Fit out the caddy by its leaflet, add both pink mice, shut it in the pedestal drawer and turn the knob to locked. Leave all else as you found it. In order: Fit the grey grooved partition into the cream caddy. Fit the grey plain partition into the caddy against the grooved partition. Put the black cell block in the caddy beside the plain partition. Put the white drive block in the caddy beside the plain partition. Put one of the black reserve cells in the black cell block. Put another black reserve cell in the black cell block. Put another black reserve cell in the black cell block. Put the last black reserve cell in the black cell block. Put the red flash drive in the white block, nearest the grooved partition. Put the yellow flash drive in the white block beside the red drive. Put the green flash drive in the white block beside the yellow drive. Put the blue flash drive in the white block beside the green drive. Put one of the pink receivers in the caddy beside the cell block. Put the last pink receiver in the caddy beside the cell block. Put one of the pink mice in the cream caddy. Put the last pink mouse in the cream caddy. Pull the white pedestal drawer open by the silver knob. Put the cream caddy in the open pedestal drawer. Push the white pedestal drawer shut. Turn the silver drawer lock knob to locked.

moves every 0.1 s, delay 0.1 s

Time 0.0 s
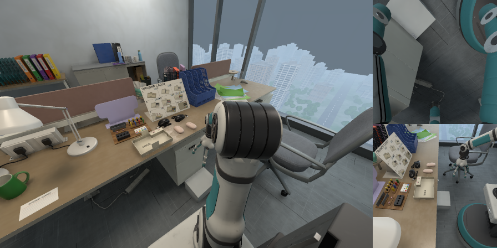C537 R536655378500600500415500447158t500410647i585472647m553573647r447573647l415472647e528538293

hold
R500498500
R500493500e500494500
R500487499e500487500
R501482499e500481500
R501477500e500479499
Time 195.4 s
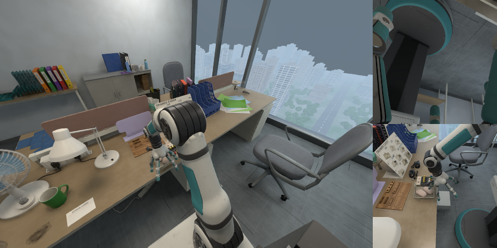C537 R469670364525594474596480518158t500411647i611464631m553573647r448572647l394466635e500549314

R503500500500500501500t500505500i502499498m498498500r501499500
R511503501501499507500t500509500m496495500r503496500
R521506502502498512500t500511500m495493500r505493500
R528508502502498516500t500510500m494492500r506492500
R529510503502498518500t500508500m494492500r506492500
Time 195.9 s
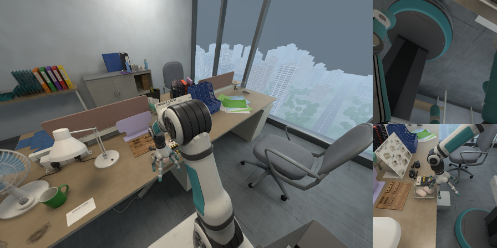C537 R473672365516596476597489519151t500418647i612464630m549568647r451568647l387464629e504547313

R532511504503498520500t500506499m494491499r506492499
R534513505503499521500t500504499m494491499r506492499
R536514506504501521500t500505500m494491500r506492500
R537516507506502521500t500506500m494492500r506492500
R537518508507502521500t500507500m493491500r506491500
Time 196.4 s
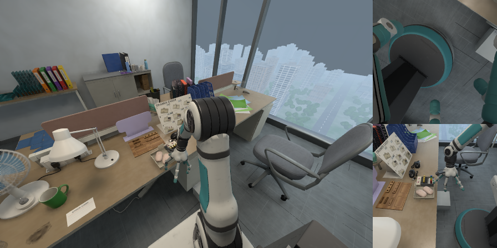C537 R489679368479596481595525521123t500429646i612464630m540555646r460556647l387464629e518544312

R537519509508503520500t500508500m493491500r507491500
R537521511510505518500t500508500m493491500r507491500
R536523513512506517500t500508500m493490500r507490500
R534525515514506515500t500508500m493490499r507490500
R532527518516507512500t500508500m493490495r507490496
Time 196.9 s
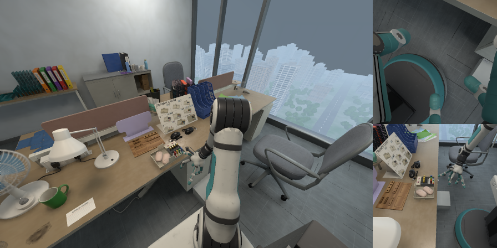C537 R510691375442581502580556522090t500442646i612464630m529540647r470541647l387464629e538553326

R530528521518507509500t500509500m493491491r507490491
R528529522520507507500t500510500m494491489r507491488
R525531524522506505500t500511497m494492491r506492490
R522532526524506502500t500511493m494492495r506492494
R520532528525505500500t500511489m494492497r506491497
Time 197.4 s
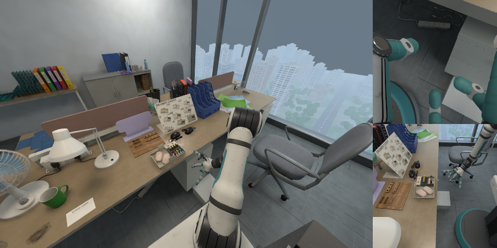C537 R524706387433566533574559532059t500455646i612464630m520527635r480527635l387464629e553567338

R518532529526504498500t500510489
R516532529527503497500t500510493
R514532529527502497500t500509497
R512531529526501496500t500508499
R510529528525500495500t500496502m499499500r501499500l501500501
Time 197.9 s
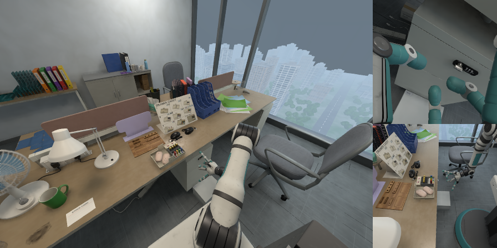C537 R535725406437541566578535552034t500473633i612464630m514519632r486519632l387464629e567602351

R509526526524499495500t500499499i499500501m496495497r504495497l504501504
R508524524522498495500t500503499i501500499m500499500r500500501l500499500
R507521522519498495500t500506499m501501501r499501501l500500499
R503517519516498496500
R496509516509499498500l499500499
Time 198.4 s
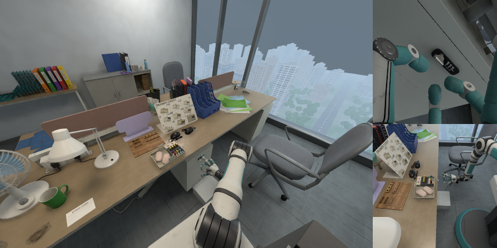C537 R541739420438517577578504562029t500476633i611464631m513518632r487518632l389464630e569630353

R490502513i502499498
R491498510
R493498506
Ri501500499
hold
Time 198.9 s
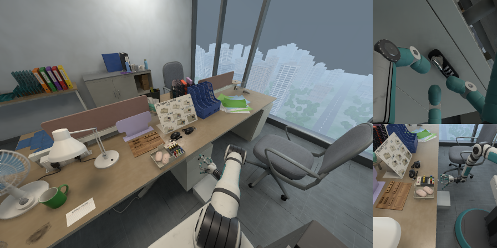C537 R537740425438514577578500563030t500477633i613463629m514519633r487518633l387463629e565633355

hold
hold
Ri502499498
R498499499
hold
Ri500500499
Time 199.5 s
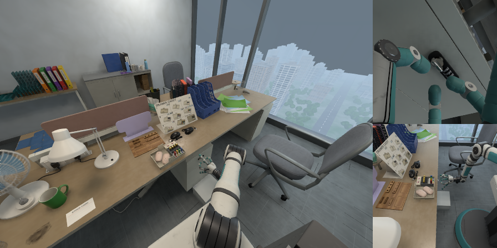C537 R537740426438514577578501563030t500477633i613463629m514519633r487518633l387463629e565632355

hold
hold
R495499506
R491500514i500500501
R490500516
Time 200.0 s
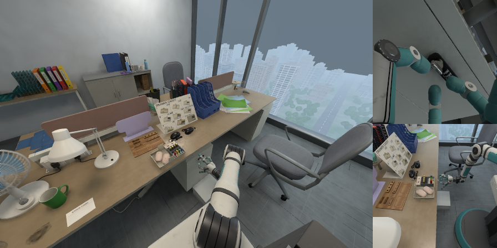C537 R535740429438514577578501563030t500477633i613463629m514519633r487518633l387463629e563633356

R491499513i500500501
R494499507
R498499502
Ri501500499
R500498499
Rt500502500m499499500r501499500
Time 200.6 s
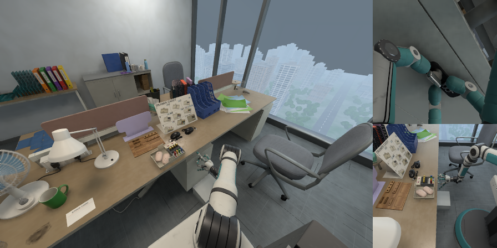C537 R532741433438514577578501563030t500477633i611464631m514519633r487518633l387463629e560634357

Rt500505500m497496500r503496500
Rt500505500
Rt500505500m497496500r503496500
Rt500499500m497496500r503496500
Rt500499499m497496500r500500499
Rm497496500r500500499
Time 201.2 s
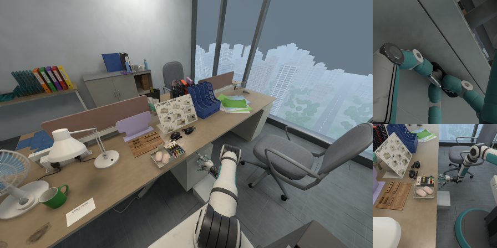C537 R532741432438514577578501563020t500481634i611464631m510514633r489514633l387463629e560634357

Rt500505498i501499499m499499498r502498498l501500501
Rt500508496i498500501m498498497r505495497l505502505
Rt500509494i495502504m497497495r506493495l506502505
Rt500508495i494502505m496496496l506502505
Rt500508494i494502505m495495495l506502505
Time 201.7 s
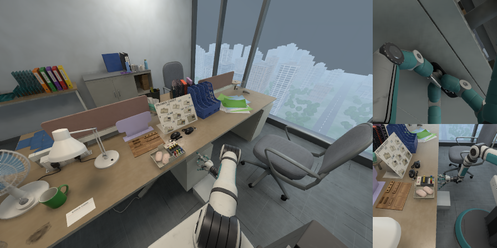C537 R532741432438514577578501563016t500483632i608465633m510512632r490511632l392465634e560634357

Rt500509494i494502505m495494495r506495495l506502505
Ri494502504m494494494l506502505
Ri494502504l506502504
Ri494502504l503501502
R503499498i493502504
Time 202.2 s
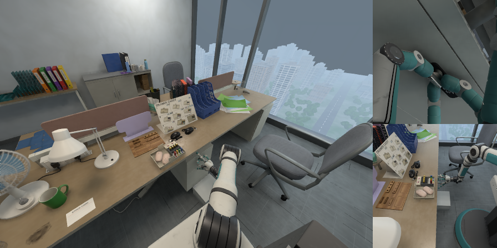C537 R532741432438514577578501563016t500483632i600468639m510512632r490511632l399467639e560634357

R504499496l503501502
R505499495
R506499494500500499500i496501502r507495495
R508498491
R510498488
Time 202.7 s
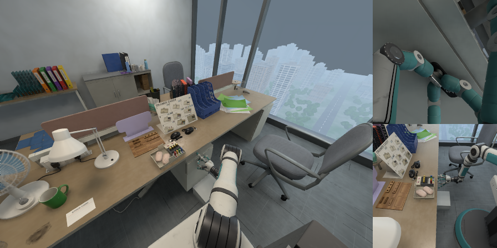C537 R534741431438515577578500562016t500483632i592470644m509512632r490511632l403469642e562633356

R513499485499500499500i497501501
R515499483
R517499480499500499500
R519499477499499499500
R521499474499499498500
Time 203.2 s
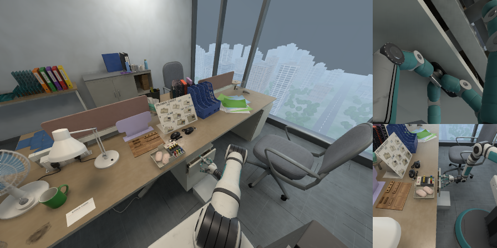C537 R540741423439517577578500562016t500483632i589471645m510512632r490511632l404469642e567631354

R523499473498500498500
R523499472
R523499472498500498500t500509493r508496494
R523499472
R523499472499499499500
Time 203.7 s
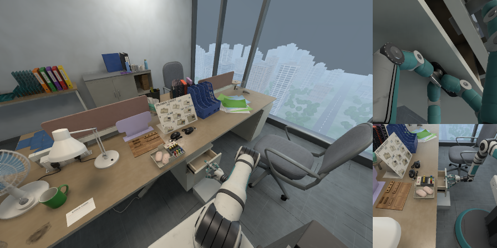C537 R551741409439521577578500562016t500483633i589471645m510512632r490511633l404469642e579627347

R523499472499499499500
R522499472
R522499472
R522499472
R522499472
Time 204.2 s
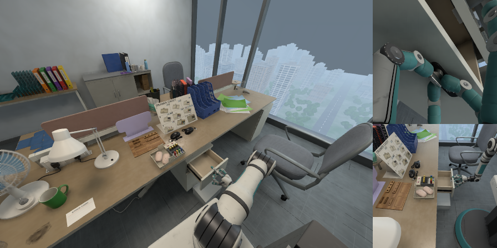C537 R563741395439522576578500563016t500483632i589471645m510513632r490511633l404469642e590626337

R522499473
R520499475
R518499477
R515499482r509497494
R511499486
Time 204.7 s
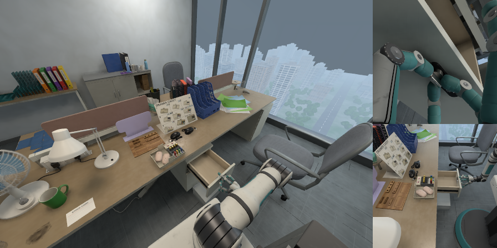C537 R574741381439522576578500563016t500483632i589471645m510513632r490511633l404469642e599626325

R506499492
hold
hold
R500498499t500507495m495495496r506497495
R501498498t500502499m498498499r503499499
R503498497t500499500m501500500r501500500
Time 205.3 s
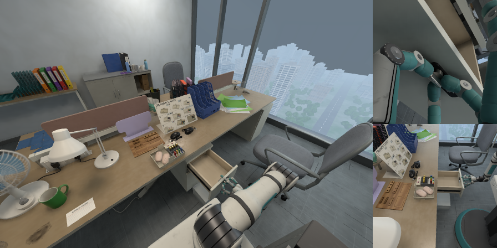C537 R577741377439522576578500563017t500483632i589471645m509513632r490512633l404469642e602626321

R505497495r500501500
R507496491t500499499m501501499
R509495488t500499499m501502499
R510495487t500497499m502503500r500502498
R510496487t500495500i508497496m503505501r498506498l495498496
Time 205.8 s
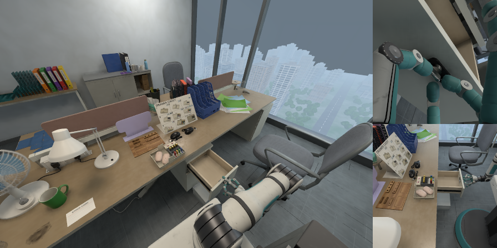C537 R580739373439522576578500563020t500481632i589471645m511514631r489513633l404469642e604625317

R507497489i513496492l491497493
R505497492i513496492r498504500l490497493
R502498496i513496491r499502501l489496491
Ri509497493l492497493
Ri507498495
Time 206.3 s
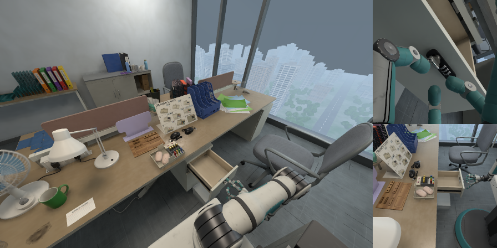C537 R584738369439522576578500563031t500476632i604466636m514518632r486518632l392465633e606624314

Ri505498496l498499498
Rl495499495
Ri503499497
Ri503499498
R500500501
hold
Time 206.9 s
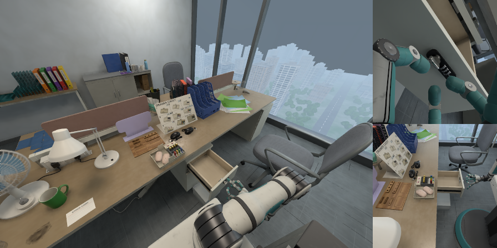C537 R584738369439523576578500563031t500476632i613463629m514518632r486519633l392465633e606624314

hold
hold
Rt500482508i503499497m501501503r500501503l496498496
Rt500478510i491503508m506509505r494509505
Rt500477509i489504509m506509505r494509505
Rt500475506i489504509m506509505r493509505l496499496
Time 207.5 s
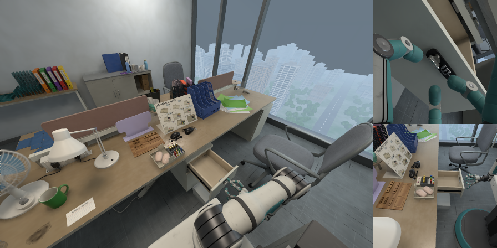C537 R584738369439522576578500563054t500456642i607465634m518524636r482525637l391464633e606624314

Rt500475503i489504508m507509504r493509504l496499496
Rt500474501i488504507m507509503r493509503
Rt500473498i488504507m507510503r493510503
Rt500476495i488504506m507510502r493510502
Rt500485495i487504506m507510502r493510502
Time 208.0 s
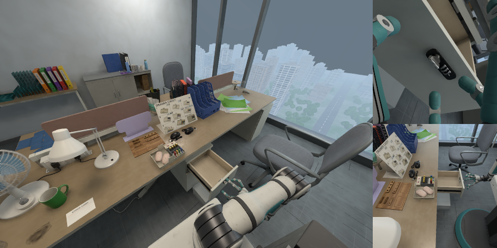C537 R584738369439522576578500563103t500415643i590471645m527538642r472538642l391464632e606624314

Rt500490496i487504505m507510501r493510501
Rt500494499i487504505m507510501r493510501
Ri487504504m507510500r493510500
R498498500t500496500i487504503m506508500r494509500
R493489502500498497500t500495498i487504503m505506500r495507500
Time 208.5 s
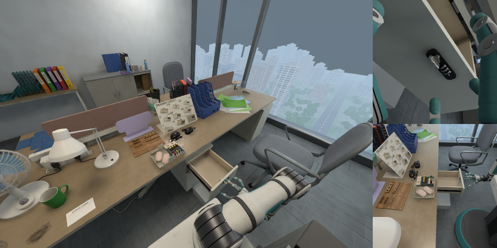C537 R584738369439522576578500563132t500404640i573476651m537551643r463551644l391464632e606624314

R488478504500496494500t500494498i487505502m503505501r496505501
R481465506500494492500t500494498i487505501m503504501r497504501
R476457508500492490500i487504501m502503501r497504501
R474453509500491488500t500495498i487504500m503503501r497504501
R474452509500491488500t500495497i487504500m503503501r497504501
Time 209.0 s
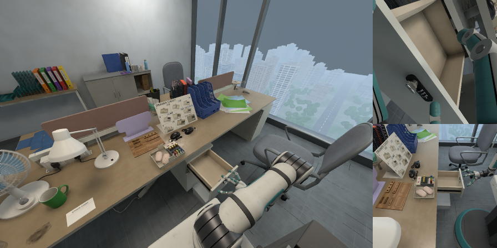C537 R574722372435532569570489570150t500396638i554483654m542558644r457559645l391464632e601605319

R474452508500491489500t500494496i487504499m503504500r497504500
R474452508501491489500t500495497i487504498m502504500r497504500
R474452509501491489500i487504498m502504500r497504500
R474452509500490489500t500498499i487504497r497504500
R472453509500490488500t500498499i487504497m502503501r497504500
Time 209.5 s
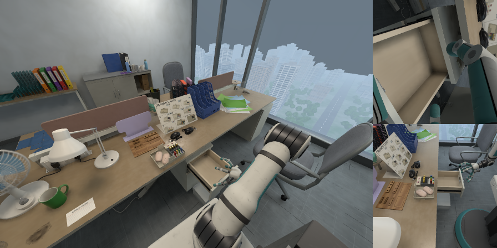C537 R560696376434547559554475581158t500389633i535489652m546563645r452566645l391464632e581573321

R470456510500490487500t500497498i488504496m502503500r497504499
R465461511500488485500i488504495m502503500r497504499
R460467513500486483500i488504495m503504500r497504500
R456477514500485481500t500499499i488504494r498503500
R455486514501485480500i489504494m503503500r498503500
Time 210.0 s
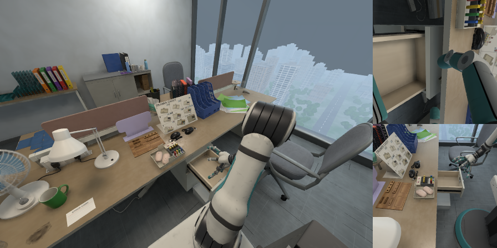C537 R539675383440568542521463590158t500386631i515495645m550569645r447573645l391464632e548546311

R455494514501485480500i489504493m503504500r497504499
R455498515500485480500t500501500i489503493m503504499r497504498
R455500515500485480500i490503492m503504498r497504498
R455501514500485481500i490503492m503505498r497504498
R456502513500485481500i491503492m503504499r498503499
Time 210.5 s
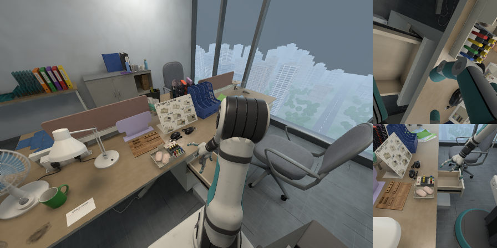C537 R517675390458586529483461591158t500386631i501500635m554574644r444577643l391464632e533542308

R457501514500486481500i491503491r498503499
R457500513500486481500i491503491m502503499l496499496
R458501513501486482500i492503491m503503498
R458501513501487482500i492503490
R458502513500487481500i493502490m502502499
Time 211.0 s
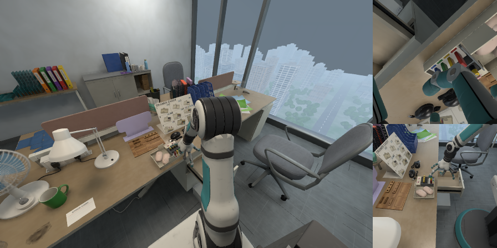C537 R494676397485597521447474581158t500386631i488504623m558579642r441581641l390465632e520544312

R457502513500486480500i493502490
R456502513501485480500i494502490m500501500
R456501513501485480500i496501492
R456502513500485480500i498501494
R461502511500487483500i499500495
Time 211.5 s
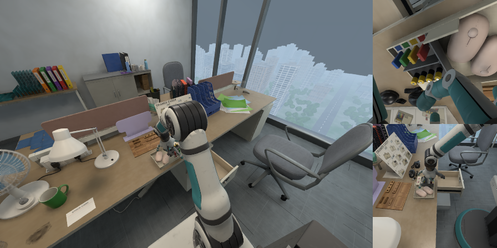C537 R470677405517596522421500562158t500386631i479507609m559581641r441581641l390465632e502552321

R470501509501490487500i500500496
R483500505501494492500i500500496
Ri500500496
R501499500i500500496
Ri500500496
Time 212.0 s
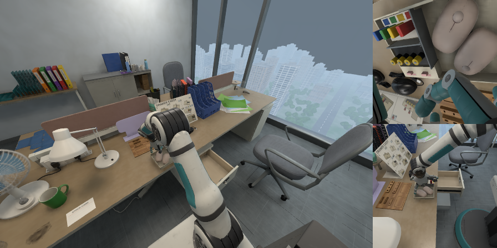C537 R459678408530592525415514552158t500386631i479507602m559581641r441581641l390465632e490561325

Ri500500496
Ri501500496
Ri501500496
R503499500i501500496
Ri501500497
hold
Ri500500499
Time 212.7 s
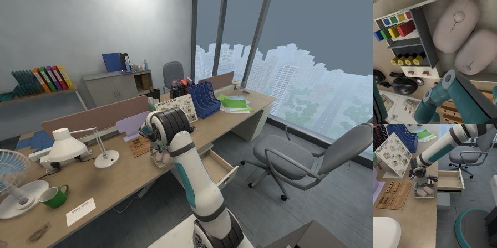C537 R460678408530592525415513552158t500386631i480507594m559581641r441581641l390465632e490561325

hold
R501501499
R501509499
R502517499
R502521500
R501521500
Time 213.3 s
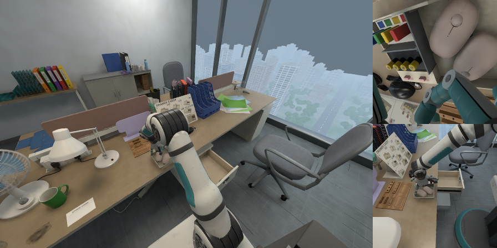C537 R460683408530592525415513552158t500386631i480507593m559581641r441581641l390465632e489562327

R501517500
R501512499
R501506499
hold
hold
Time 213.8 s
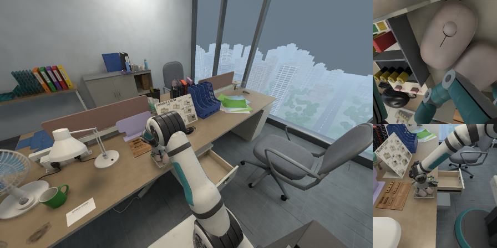C537 R460690408530592525415513552158t500386631i480507593m559581641r441581641l390465632e487566329

Rr501499500
Rt500512509r505493503l496498496
Rt500518512r508489506
Rt500519511r508489505
Rt500520509r508489504l496499496
Rt500520508m501499500r508489504l496499496
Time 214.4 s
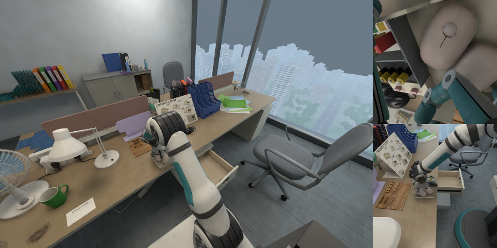C537 R460690408530592525415513552158t500403642i480507593m559582641r449570646l387463629e487566330

Rt500520508r508489504l496499496
Rt500521507r506488503l496499496
Rt500521507r506487504l497499497
hold
Rm499500500
hold
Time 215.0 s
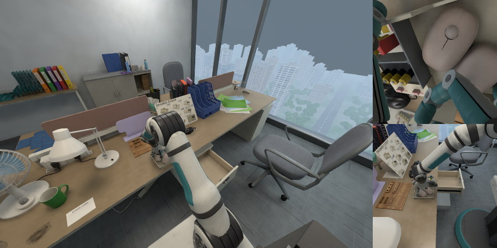C537 R460690408531592524416515552158t500406644i480507593m559581641r450572646l383462625e487566330

hold
R500498501
R500494501m500499501
R500489501m500500501r506485505
R500485500t500516505r505483505
R501482500r506480505
R501482500t500515505
